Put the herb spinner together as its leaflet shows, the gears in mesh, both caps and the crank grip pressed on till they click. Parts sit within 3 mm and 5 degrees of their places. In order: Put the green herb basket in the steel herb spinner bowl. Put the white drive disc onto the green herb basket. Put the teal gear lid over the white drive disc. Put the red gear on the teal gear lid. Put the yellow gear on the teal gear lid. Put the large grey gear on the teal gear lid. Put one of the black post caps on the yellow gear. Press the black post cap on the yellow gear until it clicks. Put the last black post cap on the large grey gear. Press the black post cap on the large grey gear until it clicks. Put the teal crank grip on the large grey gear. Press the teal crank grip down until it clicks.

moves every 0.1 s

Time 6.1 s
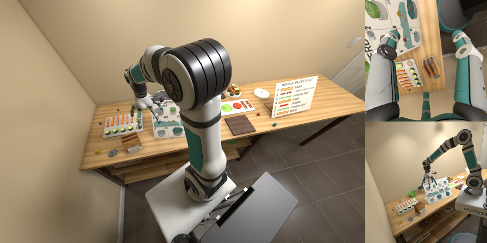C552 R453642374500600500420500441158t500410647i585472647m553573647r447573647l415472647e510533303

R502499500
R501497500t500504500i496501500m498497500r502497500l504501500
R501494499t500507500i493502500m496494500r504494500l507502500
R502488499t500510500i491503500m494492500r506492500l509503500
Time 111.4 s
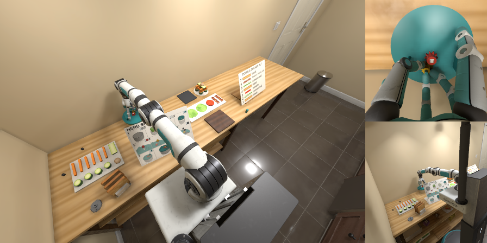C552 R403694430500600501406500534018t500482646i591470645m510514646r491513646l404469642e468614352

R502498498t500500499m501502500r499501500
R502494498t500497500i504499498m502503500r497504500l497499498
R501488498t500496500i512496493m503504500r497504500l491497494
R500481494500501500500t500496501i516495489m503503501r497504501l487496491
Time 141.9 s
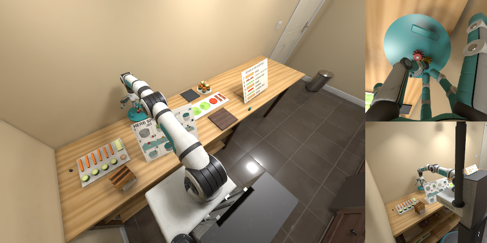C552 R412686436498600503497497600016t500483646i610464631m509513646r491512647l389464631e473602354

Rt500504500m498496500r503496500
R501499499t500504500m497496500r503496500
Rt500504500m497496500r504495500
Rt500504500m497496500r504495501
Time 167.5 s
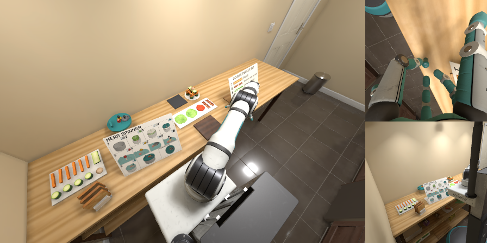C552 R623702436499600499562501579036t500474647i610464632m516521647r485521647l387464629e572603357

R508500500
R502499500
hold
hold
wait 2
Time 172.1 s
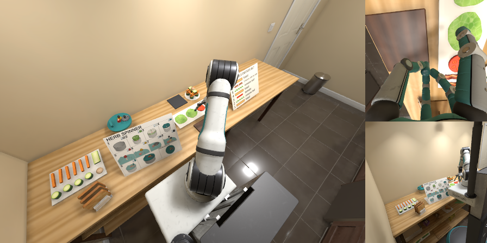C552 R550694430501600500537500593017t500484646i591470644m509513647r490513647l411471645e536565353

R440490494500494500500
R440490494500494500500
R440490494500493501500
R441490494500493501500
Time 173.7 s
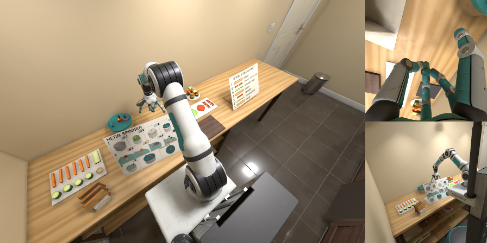C552 R443678420501600500498500600017t500484646i589471645m509513647r490513647l411471645e489564344

R441491494500494501500
R442490495500494501500r506490494
R442490495500493501500
R444493494500493501500
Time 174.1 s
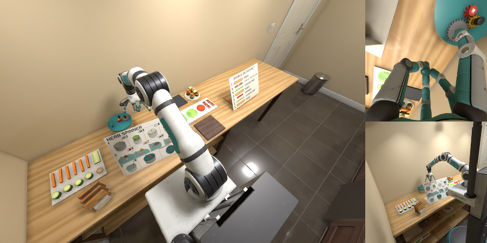C552 R417674418501600500488500599017t500484646i589471645m509513647r490513647l411471645e477574344

R448497495500494501500
R457503496500495501500
R470510497
R483513498501498501500
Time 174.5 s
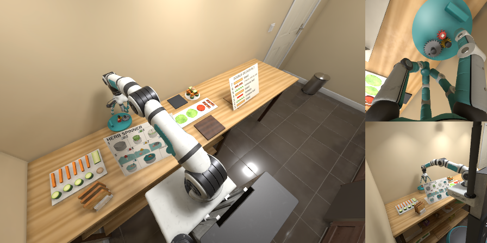C552 R397676416501600500481501598017t500484646i589471645m509513646r490513647l411471645e467590344

R493512499
R500509500
R502506500
hold
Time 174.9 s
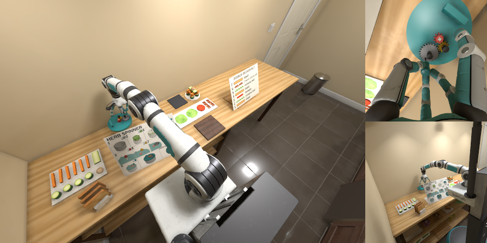C552 R395680415500600500479500598017t500484646i589471645m509513646r490513647l411471645e465594345

hold
hold
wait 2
R503499500
R504499500
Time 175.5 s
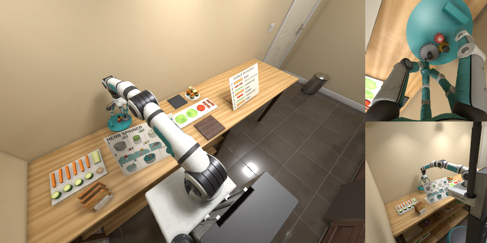C552 R395681416500600500480500598017t500484646i589471645m509513646r490513647l411471645e466594345

hold
hold
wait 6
R501502500497500500500
R501504500495500500500
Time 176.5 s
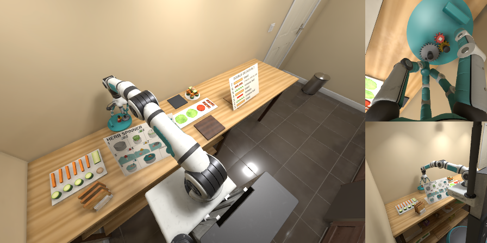C552 R395681416500600499479501598017t500484646i589471645m509513646r490513647l411471645e465596345

R502504500
R502502500499500500500
R502503499
R502506499
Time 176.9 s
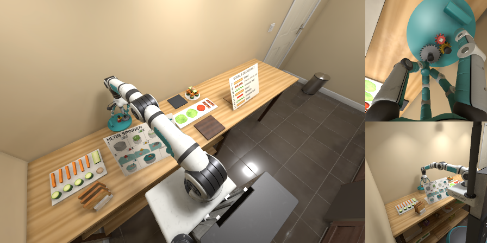C552 R395683416500600496479504598017t500484646i589471645m509513646r490513647l411471645e465600346

R502508499
R502509499
R501508499
R501506500m494491494r507491494
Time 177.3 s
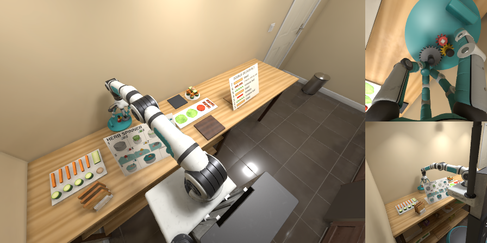C552 R395687416500600496479504598017t500484646i589471645m509513646r490513647l411471645e465602347

R502504500
R503502499
R502500499
hold
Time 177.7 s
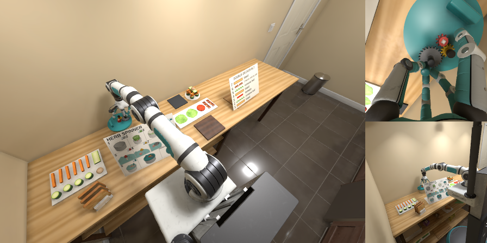C552 R395689416500600496479504598016t500484646i589471645m509512646r490513646l411471645e465603347

hold
Rt500510495m495493496r505493496
Rt500503499m498498499r502498499
Rt500499500m500501500r500501500
hold
Rm500501500r499501500
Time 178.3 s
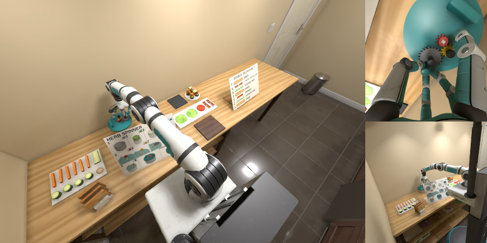C552 R395689416500600496479504598019t500482647i589471645m510514647r489514647l411471645e465603347

Rt500499500m501501500
Rt500497500i502500499m502503500r498502500l498499499
R502498499t500494500i509497495m504505500r497504500l491497495
R502493499501500500500t500496500i513496493m503504500l487496493
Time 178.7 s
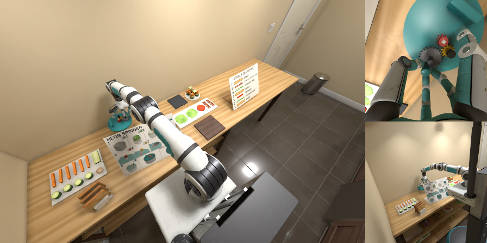C552 R396689416501600496479504598028t500477647i594470642m512517647r487517647l406470642e465603347

R502489498502500501500i517494490r499502500l487496492
R502487498503500501500i514495490l489496492
R502487499503500500500t500503500i511496491m499498500r502498500l488496491
R501490499t500506500m497496500r503496500
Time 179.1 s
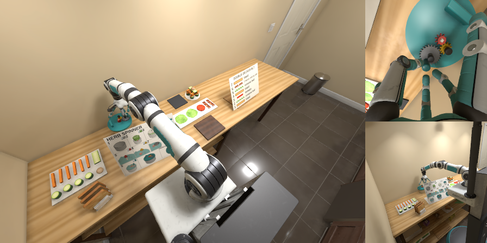C552 R395684415500600500479500598028t500478647i611464631m513518647r487517647l390464631e465596345

R501494499m497496500r503496500
Rt500506500i501500499m497496500r503495500
Rt500506500m497495500r504495500
R502498500t500506500m497495500r504495500
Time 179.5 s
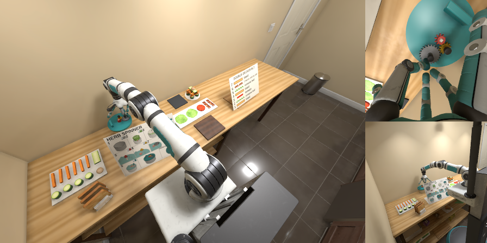C552 R395683415500600500479501598014t500486647i612463629m509513647r491512647l388464630e465595345

Rt500506499m496495499r504495499
Rt500506499m496495499r504495499
Rt500505500m496496500r504495500
Rt500505500m496496500r504495501
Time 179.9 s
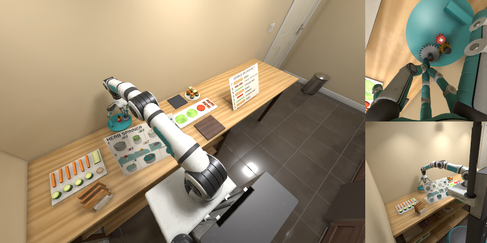C552 R395683415500600499479501598002t500493647i612463629m507508648r494507648l388464630e465595345

Rt500504500m495494502r505495501
R502500499t500504498m495495498r505495497
R502501499t500514492i496501503m490488490r512486492l502500501
R501502500t500517489i494502505m488487487r513484490l506502505
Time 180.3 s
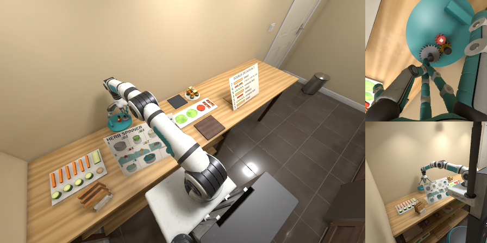C552 R395683415500600500479500598000t500495647i611464630m506505649r494505650l389464631e465595345

R501504500t500510494i494502505m492492492r510490494l509503507
R502507499t500503498i494502505m495497497r506496497l508503506
R502509499t500503498i494502505l501500501
R502512498t500503498i494502504m495497497r505497497l495498497
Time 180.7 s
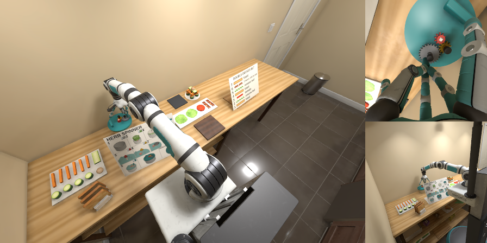C552 R395684416500600500479499598000t500494647i603466637m507505648r494504650l401468641e465596346

R502513498i495502504l493498495
R502513497i498501502l494498496
R502514497t500504497i500501500
Rt500506497i501499499m494495496r507494496l497499497
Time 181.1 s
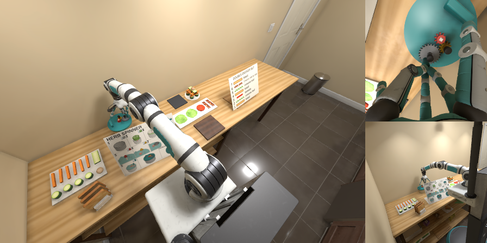C552 R394684417500600501479499598000t500494646i600468639m507505648r494505650l395466636e464597346

R502512497t500507496i503499498m493494495r508493495l499500499
R502506497t500508496i503499498m493493495l501500500
R502500498t500509495m492493494r509492494l502501501
R502494498t500510495m492492494r510491494
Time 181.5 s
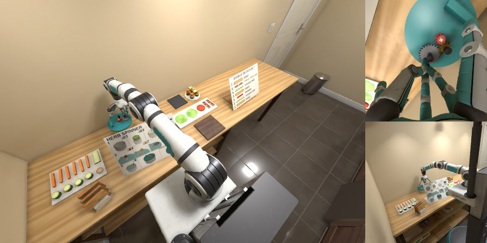C552 R395684416500600500479500598000t500495646i603467637m506505648r494505650l396466636e465597345

R502489498t500510494m491491493r510490493l501500501
R502490498t500511493r511488492l501500501
Rt500512493i499500500m490490492
R502498499t500513492i499500501m490489491r512487491l502501501
Ri498500501m489489491r513486491l502501501
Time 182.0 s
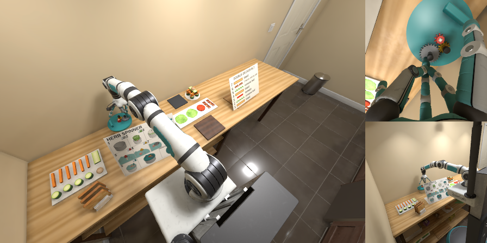C552 R395681415500600500479500598000t500496646i603467638m506505648r494505651l398467637e465595345

R502498500
R502496500t500502496i502500499m495497495r506495495l497499499
R502493499t500480502i508498494m507513500r492514499l493498495
R503487498t500469501i510497491m515525500r485525499l490497492
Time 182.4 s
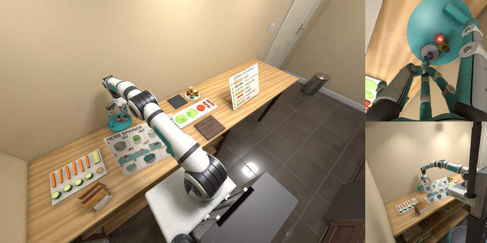C552 R395680415500600500479500598001t500491646i605466636m507507646r494504650l394466636e466594345

R505481496t500472501m513522501r484528497l495498496
R508477493t500483499i505498495m511516500r487520498
R512475489r493510498l496499496
R517475484i501500500l497499497
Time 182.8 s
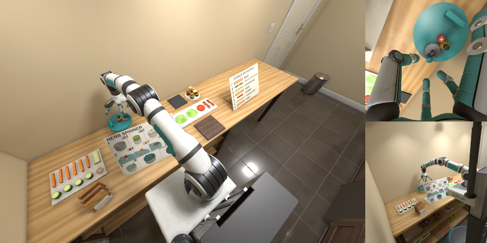C552 R398671412500600500479500598058t500462647i612464629m521529647r479530647l390464632e468583342

R520476480i501500500
R522478478r499500500
R522479477t500501500
R521482479
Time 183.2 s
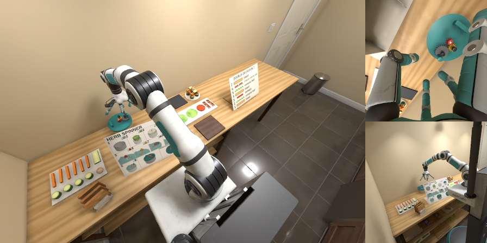C552 R407661403500600500479500598061t500462647i613463629m522531647r477531647l388464630e475565335

R518485483
R513489488
R509492492
hold
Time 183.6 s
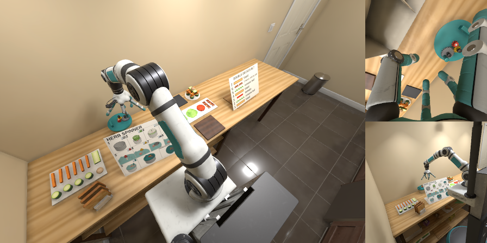C552 R412657398500600500479500598060t500463646i613464629m522531647r477531647l388464630e480557330

hold
hold
hold
hold
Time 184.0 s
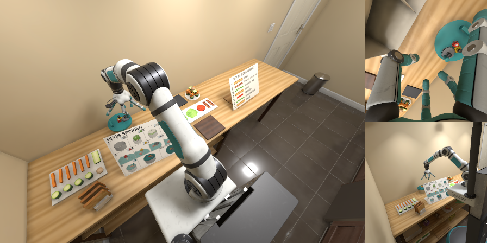C552 R412656398500600500479500598060t500463646i613464629m522531647r477531647l388464630e480557330

hold
hold
hold
hold
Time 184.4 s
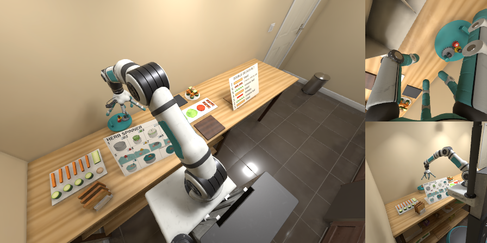C552 R412656398500600500479500598060t500463646i613464629m522531647r477531647l388464630e480557330

hold
hold
hold
hold
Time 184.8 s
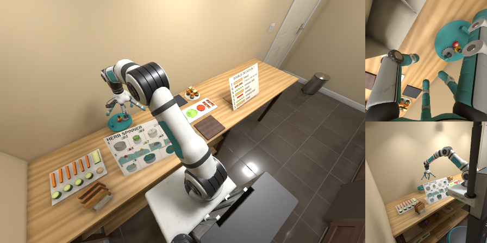C552 R412656398500600500479500598060t500463646i613464629m522531647r477531647l388464630e480557330

done
